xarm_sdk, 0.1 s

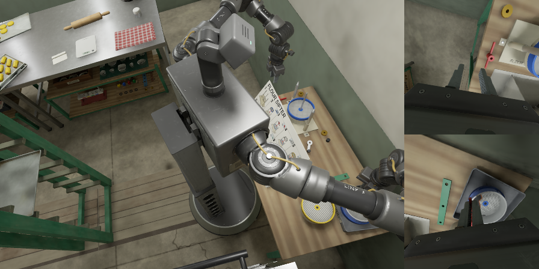R 475 -445 104, 0 0 -100, 29 -96 0, 5. L 511 228 133, 0 0 -100, -26 -97 0, 36. Base. Camera -109 -432 1154, 10 48 -87, 87 -46 -15
right.set_servo_cartesian([475.0, -444.6, 103.7, 179.8, -0.1, 16.7])
right.set_gripper_position(37)
left.set_servo_cartesian([511.4, 227.8, 132.8, -179.9, 0.1, -15.0])
left.set_gripper_position(276)
base.move(0.0, 0.0, 0.0)

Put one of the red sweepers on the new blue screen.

right.set_servo_cartesian([483.2, -388.7, 127.7, 179.9, -0.1, 19.9])
right.set_gripper_position(0)
left.set_servo_cartesian([511.4, 228.6, 132.7, -180.0, 0.1, -15.0])
base.move(-0.1, 0.0, 0.0)
